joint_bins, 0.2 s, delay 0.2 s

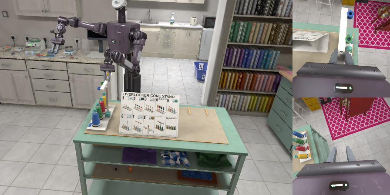R joints 112 65 -98 101 -67 -2 -68, 606 -298 1273, 56 14 -82, 26 -97 1, 30. L joints 22 6 3 108 -41 -103 -117, 580 274 1151, 46 26 -85, 50 -87 0, 22. Torso joints 901. Base. Camera 1688 1355 1808, -75 -48 -46, -56 83 4

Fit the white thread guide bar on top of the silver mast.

128 128 128 128 128 128 128 70 125 132 125 126 128 134 133 23 128 128 128 128
